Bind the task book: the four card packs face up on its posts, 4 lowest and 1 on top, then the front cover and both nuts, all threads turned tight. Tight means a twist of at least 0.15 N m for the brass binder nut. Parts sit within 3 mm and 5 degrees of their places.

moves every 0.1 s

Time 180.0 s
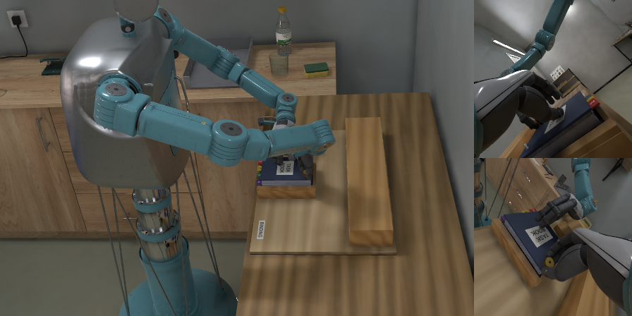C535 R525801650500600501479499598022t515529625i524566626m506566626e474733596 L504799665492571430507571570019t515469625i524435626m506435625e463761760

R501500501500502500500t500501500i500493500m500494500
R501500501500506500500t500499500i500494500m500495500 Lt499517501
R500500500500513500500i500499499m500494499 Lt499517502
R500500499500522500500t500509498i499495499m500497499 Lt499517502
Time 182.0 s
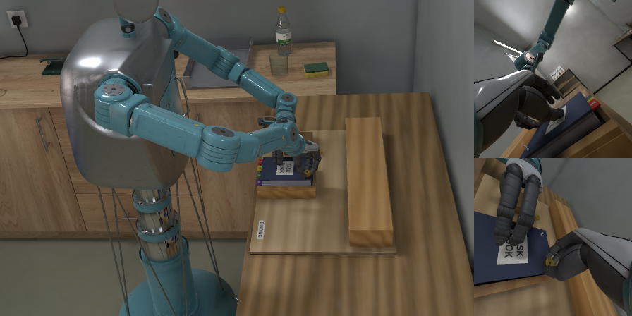C535 R525801651500600500569500572013t514532624i524560626m506559625e470724579 L504798664492570429507571570020t515470625i524435626m506435625e463761760

R502500500500495500500t499499500i500501500m500501500
R501500500500502500500t499499500i500501500m500502500
R501500500t499499500i500502500m500503500
Rt500499499i500502499m500503500
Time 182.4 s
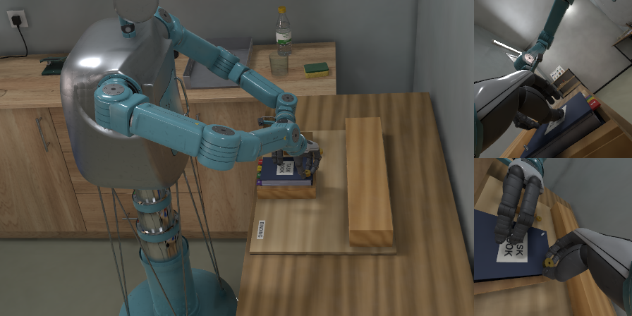C535 R525800651500600500568500573018t513529625i525562626m506561625e470724579 L504798664492570429507571570020t515471624i524435626m506435625e463761760

Rt500494499i500509499m500507500
Rt501494499i499508499m500507500
Rt501496500i499506500
Rt501499500 Lt499519501
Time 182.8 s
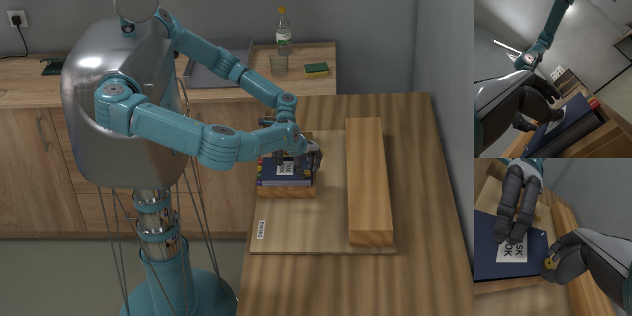C535 R525800651500600500568500573031t514523624i524569625m506568625e470724579 L504798664492570429507571570020t515471624i524435626m506435625e463761760

Rt501501500m501501500
R500501501i500499500
hold
R500501500
hold
Lt499518502
hold
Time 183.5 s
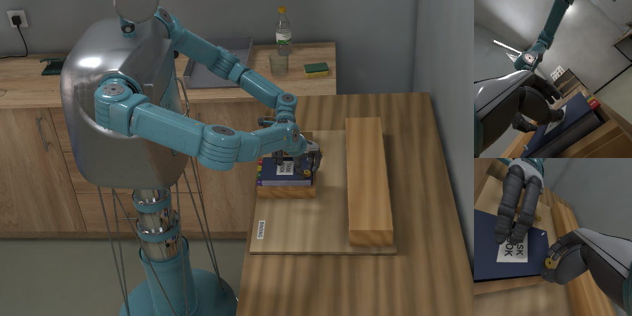C535 R525801651500600500568500573030t515524624i524569625m507569625e470724579 L504798664492570429507571570021t515471624i524435626m506435625e463761760

R500500500500497500500
R500500500500493500500
R500501500500486500500
R501501500500478500500
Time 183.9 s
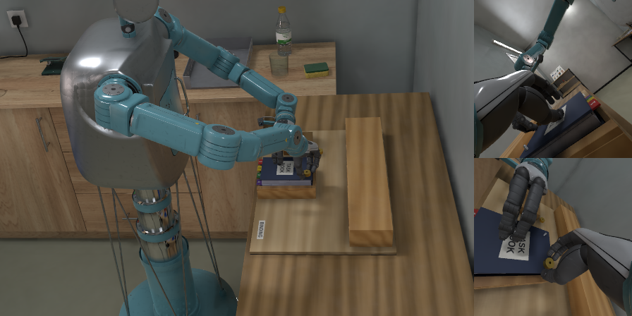C535 R524801650500600500560500580030t515524624i524569625m507569625e470723579 L504798664492570429507571570021t515471624i524435626m506435625e463761760

R501500501500473500500 Lt500517502
R501500501500469500500e497527511
R501500500499462500500e500530522
R500501499500459500500t500503500i500497500m500496500
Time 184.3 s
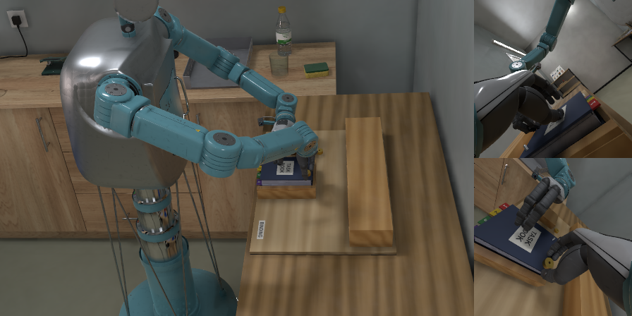C535 R525801650500600499520501598030t515524624i524569625m507569625e470732584 L504798664492570430507571570021t515471624i524435626m506435625e463761760

R500501501500462500500t500504500i500496500
R500500501500472500500m500496500
R500500500500485500500t500503500i500496500m500496500 Lt499516503
Rt500503500i500496500m500496500
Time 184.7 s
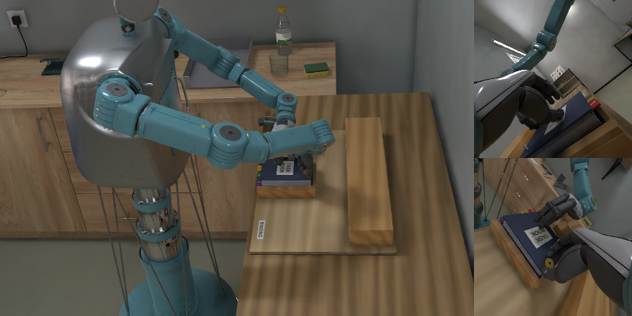C535 R525801651500600501479499598022t515528624i524565625m507565625e473735596 L504798664492570429507571570020t515471624i524435626m506435625e463761760

Ri500496500m500496500
R501501500499502500500t500498500i500496500m500496500
R501500500500507500500t500498500i500496500m500495500
R501500499500513500500i500496500m500501500
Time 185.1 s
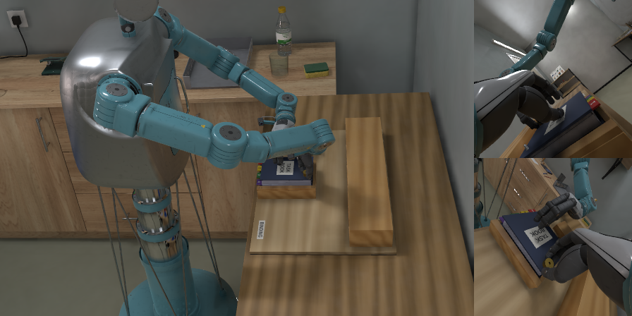C535 R525801651500600500481500598018t515528624i524561625m507561625e473735595 L504798665492570430507571570020t515470625i524435626m506435625e463761760

R501501499500522500500t501507499i499498499m499498499 Lt499518501
R500501499500529500500t501515496i498495498m499494497e491495469
R500501499500532500500t502523493i498491496m499490495
R501500499500533500500t503519494m500492496
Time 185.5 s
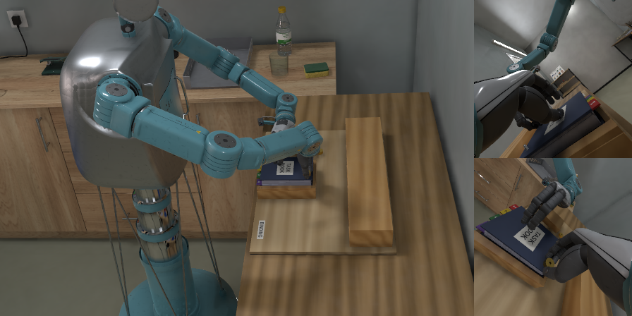C535 R524801651500600500520500598014t513531623i524560625m506560625e469733584 L504798664492571430507571570020t515470624i524435626m506435625e463761760

R501500500500533500500m500491496
R501500500500532500500t506515496i498492497m500492497
R500500500500532500500
R500500500501528500500t506512497i498494498m499493497
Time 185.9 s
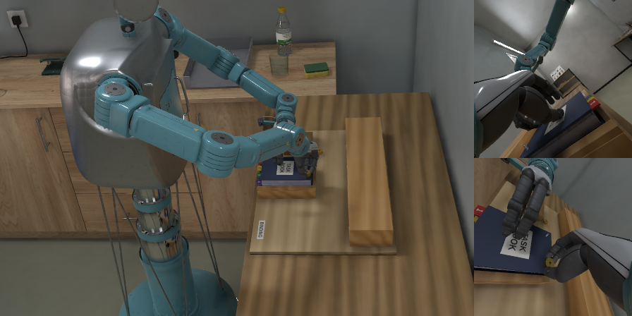C535 R524801651500600499561501579014t511531623i524559625m507560625e469728578 L504798664492570429507571570020t515470624i524435626m506435625e463761760

R501500500501516500500t508515496i498493498m499492497
Rt509517495i498492498m499490496
Rt509519493i498491496m499490495
R500500501500501500500i498490496
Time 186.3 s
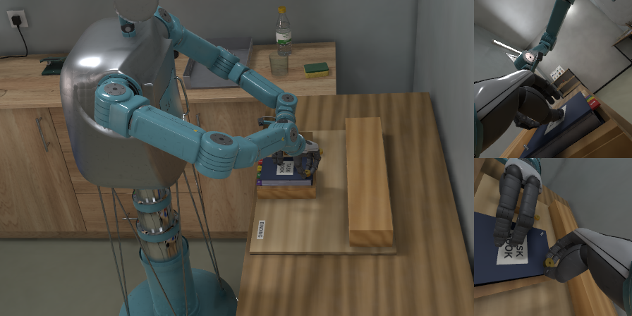C535 R525801651500600500571500570014t512531624i523559625m507560625e468728578 L504798664492570430507571570020t515470624i524435626m506435625e463761760

hold
Rt508519494
Rt507517495i499492497m500492496
R500500501500496500500t503507499i500497499m500497499
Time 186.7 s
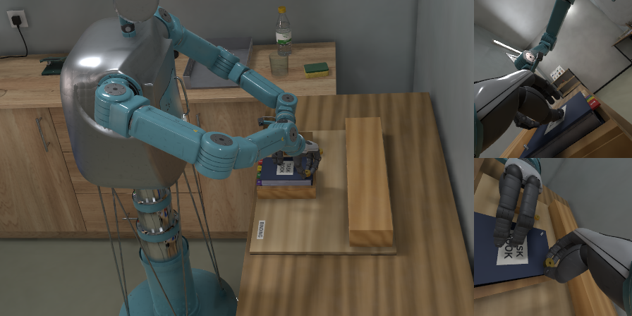C535 R525801651501600500572500570014t512531623i523559625m506559624e468729578 L504798664492571430507571570020t515470624i524435626m506435625e463761760

R500500501500491500500t500499500i500501500m500501500
R499500500500483501500
R500501500500475501500t500499500i499502500m500502500
R500501500500469500500t500498500i500502500m500502500
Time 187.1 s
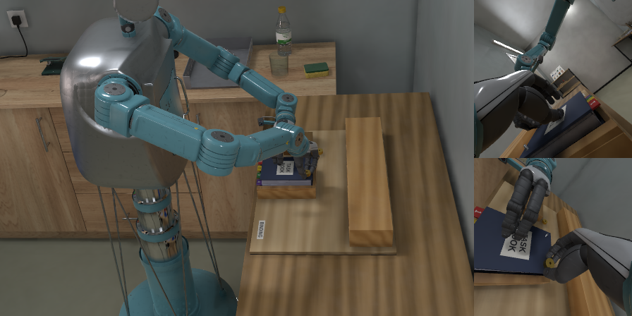C535 R524801651500600500554500584018t512529624i523562625m506561625e469727579 L504798664492570430507571570020t515470624i524435626m506435625e463761760

R501500499500464500500t500496500i500505500m500505500e501519514
R501500499500460500500t503499501i501502501m500502501
R500501500500460500500t503505501i500497501
R500500500500462499500t503505500i500496500m500501500
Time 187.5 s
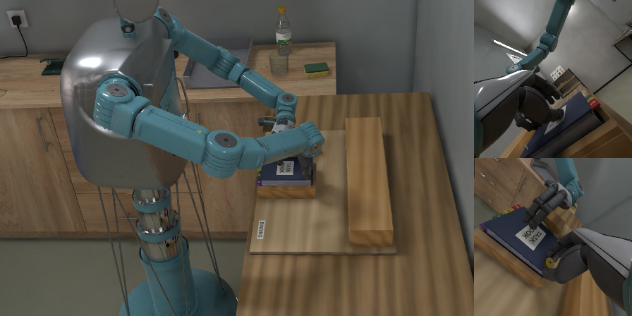C535 R524801651500600500503500600022t514527624i524564626m506565626e471734588 L504798664492571430507571570020t515470624i524435626m506435625e463761760

R500500500500473499500t501506500i500493500m500501500
R500500500500488500500t501500500
R501500500t501509498i499495499m500495499
Rt502520494i498492497m500490497 Lt499517502
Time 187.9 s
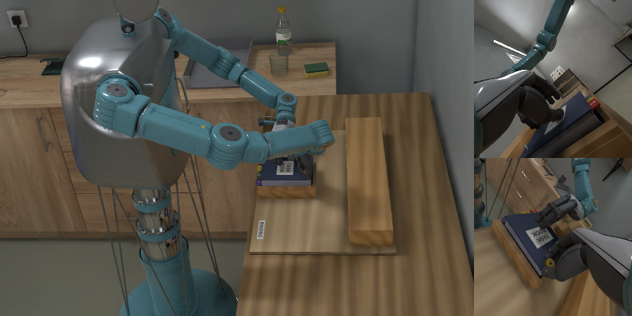C535 R524801651500600501479499598018t515529625i524560626m506565625e473735595 L504798664492571430507571570020t515470624i524435626m506435625e463761760

Rt502521493i498492496m500490496
Rt501518494m500494497
R501500501500503500500t502520493i498490496m499493497
R501500501500508500500t503522492i498489496m499492497
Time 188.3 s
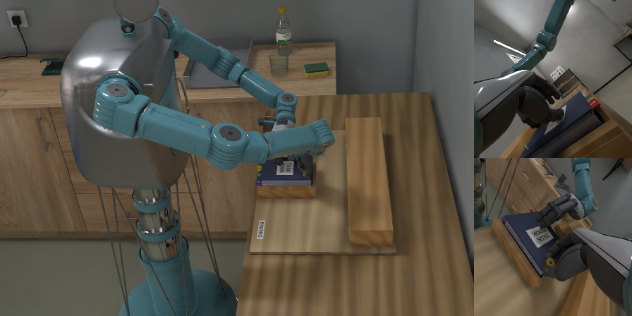C535 R524801650500600500480500598014t514532624i524560625m507562624e473735595 L504798664492571430507571570020t515470624i524435626m506435625e463761760

R501500501500517500500t503525490i498487495m499490496
R501500501500526500500t504526490
R501500502500531500500i497487495e491493471
R501499502500533499500t506526490m500489495
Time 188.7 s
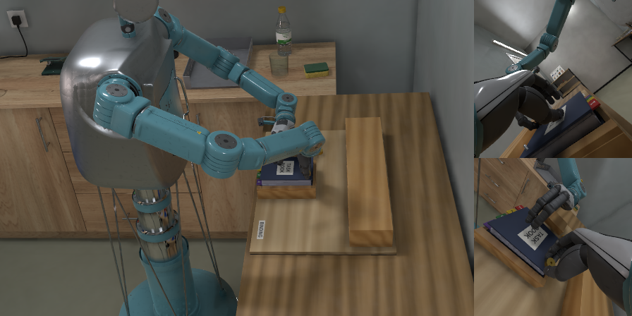C535 R524801650499600499512501599013t513532624i525558625m506562625e470734585 L504798664492571430507571570020t515471624i524435626m506435625e463761760

R502500501500533499500i497489496
R503500500501533499500
R503499500501533500500
R503499500501533500500
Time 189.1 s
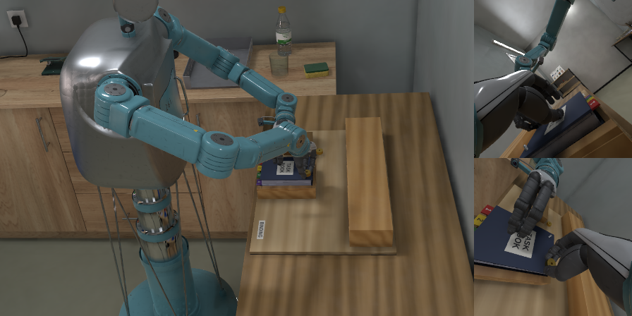C535 R524801651500600499555501584012t513533624i524557624m507563625e469729579 L504798664492571430508571570020t515470624i524435626m506435625e463761760

R503499500501524500500
R503499499501512499500
Rt507526490i498492497m498487495
Lt500516502
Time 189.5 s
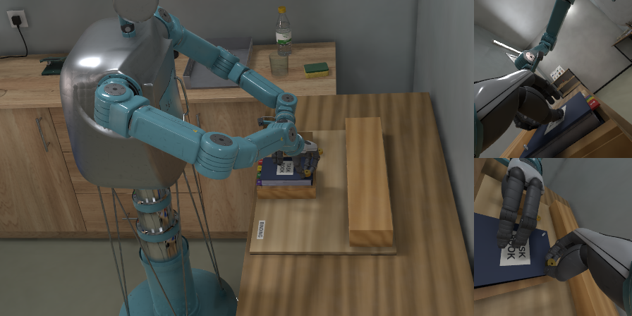C535 R524801651500600500572500570012t512533624i524557624m507563625e468729578 L504798664492570429507571570020t515470624i524435626m506435625e463761760

hold
hold
R501501500500500500500
hold
hold
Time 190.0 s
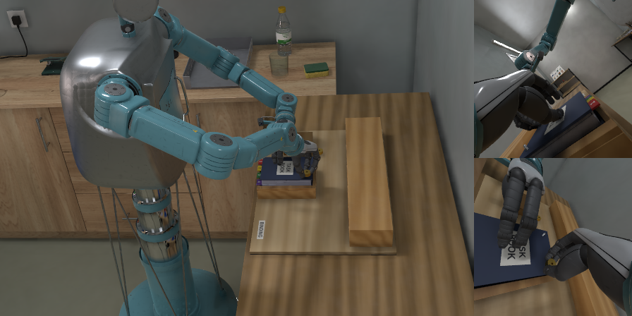C535 R523801651500600500571500570012t514533624i523557625m506563625e468729578 L504798664492571430507571570020t515470624i524435626m506435625e463761760

hold
R501500500500500500500
Lt501516502
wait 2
R503500499500496500500t506522492i498493497m500488495
R504500498500490500500t502509497i499497499m500495498
R504500498500481500500t499500500i500501500m500501500
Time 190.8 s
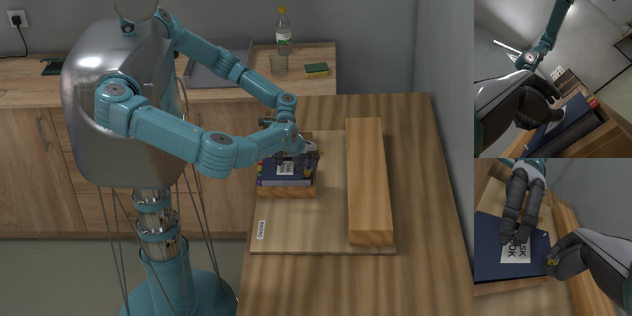C535 R524801651500600500566500575013t515533624i523558625m506562625e468728578 L504798664492571430508571570020t515470624i524435626m506435625e463761760

R503500498499474500500t498499500
R503500498499469500500t498499500i500501500m500503500
R502500499500464500500t498499499i500501499m500503500e501522516
R501500499501460500500t500502500i500499500m501498501
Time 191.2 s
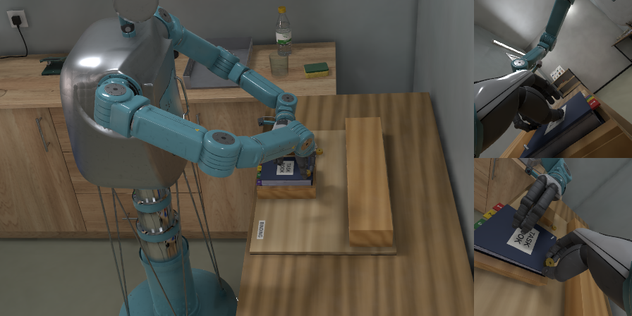C535 R525801651500600499529501596019t514529625i524562625m506565625e469731582 L504798664492570429507571570020t515470624i524435626m506435625e463761760

R500501499501459500500t501502500i500499500m501496501
R500500500500463500500t501500500i500501500
R500500501500476500500t500502500i500499500m500499500 Lt500516502
Rt500511497i499494498m499495497
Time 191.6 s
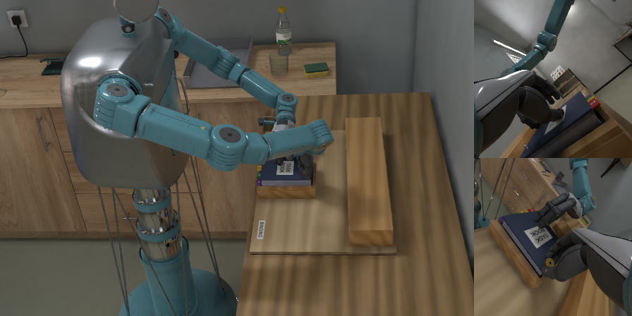C535 R524801651500600500480500598018t515529625i524562625m507562626e473735595 L504798664492570429507571570020t516470624i524435626m506435625e463761760

Rt501522493i498489497m499491496
R501500500500500500500t501523492m499491495
Rt501520493m500491496
R501500501t501520493
R501500501500504500500t501523491i498489496m500490495
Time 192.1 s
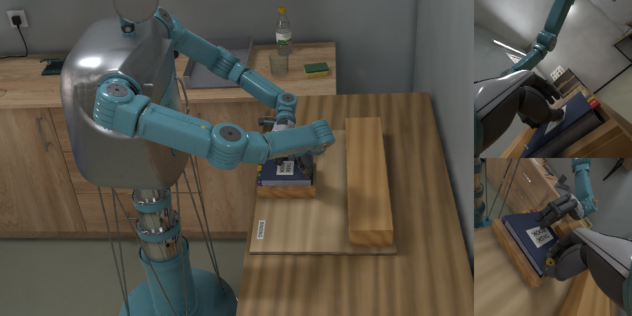C535 R524801650500600500479500598014t516532624i524560625m506561625e473735596 L504798664492571430507571570020t516470624i524435626m506435625e463761760

R500500501500510500500t501525490i498488496m499489495
R500500501500519500500t501527489i498488495m499488494 Lt499516502
R501500501500527500500e491496471
R501500501500531500500i498489496
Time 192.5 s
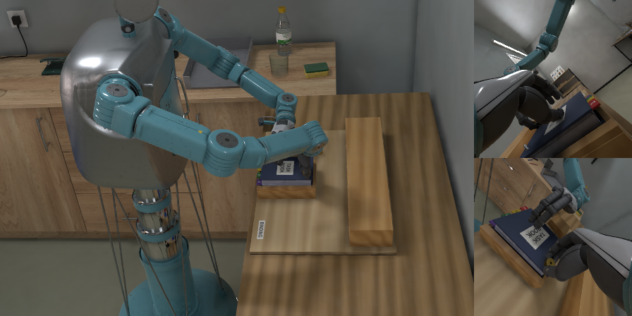C535 R524801651500600500503500600013t513532624i524558625m506562625e470735588 L504798664492571430507571570020t515470624i524435626m506435625e463761760

R501500501500533500500
R502500501500533500500
R502500501500532499500t509526490
R502500500500532499500
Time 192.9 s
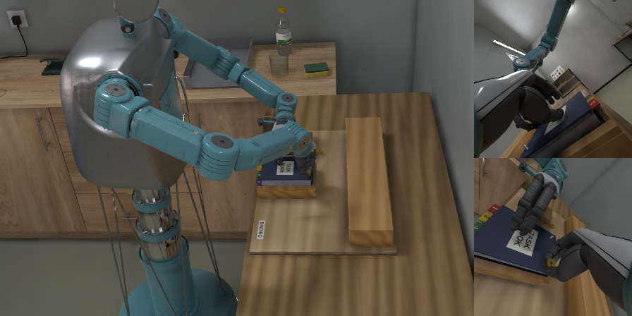C535 R524801651500600499548501588011t508533623i524556624m506562625e468730579 L504798664492571430508571570020t515470624i524435626m506435625e463761760

R503500500501531500500t513526490i498492497m499486494
R503499500501522500500
hold
hold
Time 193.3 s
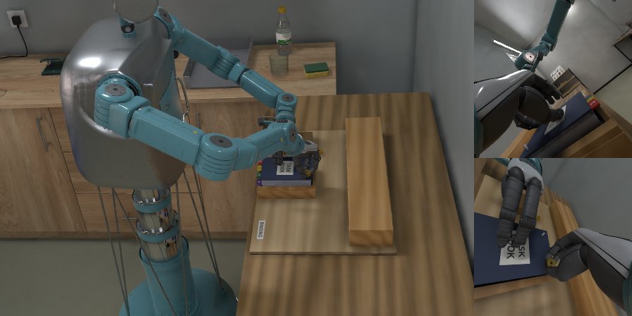C535 R524801651500600500571500570011t508533623i525556624m505562625e468730578 L504798664492571430507571570020t515470624i524435626m506435625e463761760

Rt514526489 Lt500516502
hold
hold
R503499500500496499500t507515495i498495498m500493497e502494501
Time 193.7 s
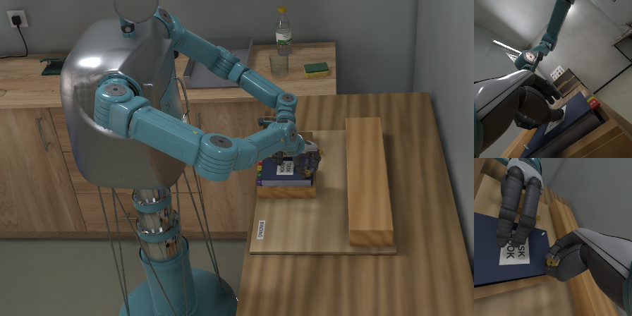C535 R524801651500600500572500570011t511533623i525557625m505562625e468730577 L504798664492571430507571570020t515470624i524435626m506435625e463761760

R502500500500489499500t499501500i500499500m500499500
R502500500499480500500t498499500i500500499m500501500
R502500500499473500500t498499500i500501500m500502500
R502500499499468500500t499499500i500502500m500502500
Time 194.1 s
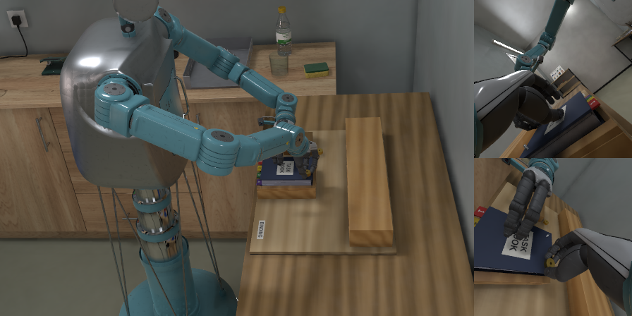C535 R524801651500600500552500586016t510530624i525559625m505563625e469727579 L504798664492571430507571570020t515470624i524435626m506435625e463761760

R502501499500464500500t499499499i500502500m500503500e501523516
R501501500500461500500t505502500i499501500m502498500
R499501500501465501500t505501500m502496500
R500499500501473500500t505500501i499501501
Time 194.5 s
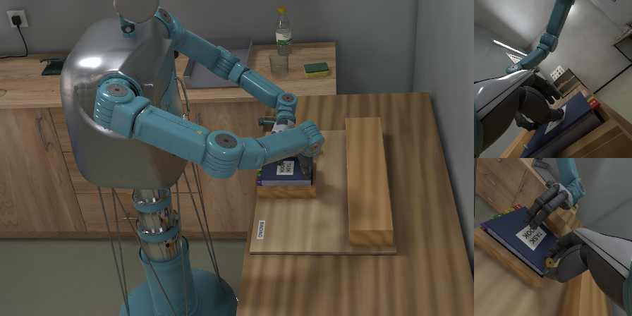C535 R524801651500600500503500600018t513530624i525562625m506563625e471735588 L504798664492571430507571570020t515470624i524435626m506435625e463761760

R500500500500485500500m500495500
Rt502506499i499498499m499498499
R500501500500499500500t502516495i498493497m499495497
R500501499t501519494i498492497m499494496
